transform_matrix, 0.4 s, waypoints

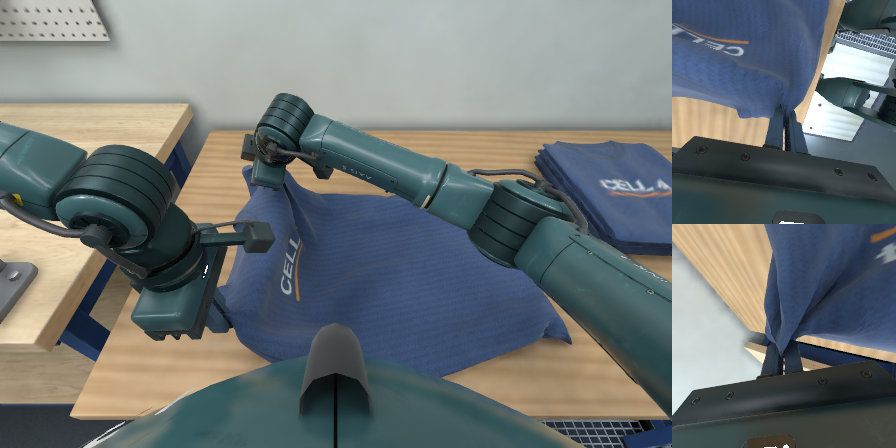R 583 142 945, 53 38 -76, -84 11 -53, 4. L 279 145 949, 0 -8 -100, -100 0 0, 5. Base. Head 0 48. Camera 108 0 1317, 67 0 -74, 0 -100 0
right matrix: 0.115 -0.839 0.532 0.583 -0.919 0.113 0.377 0.142 -0.377 -0.532 -0.758 0.945; gripper: 0.004
left matrix: 0.001 -1.000 -0.003 0.279 -0.997 -0.001 -0.079 0.145 0.079 0.003 -0.997 0.949; gripper: 0.005
base: 0.000 0.000 0.000
head: -0.001 0.839

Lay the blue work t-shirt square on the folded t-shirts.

right matrix: 0.133 -0.827 0.546 0.611 -0.897 0.134 0.422 0.172 -0.422 -0.546 -0.724 0.875; gripper: 0.002
left matrix: 0.002 -1.000 -0.002 0.308 -1.000 -0.002 -0.025 0.177 0.025 0.002 -1.000 0.877; gripper: 0.000
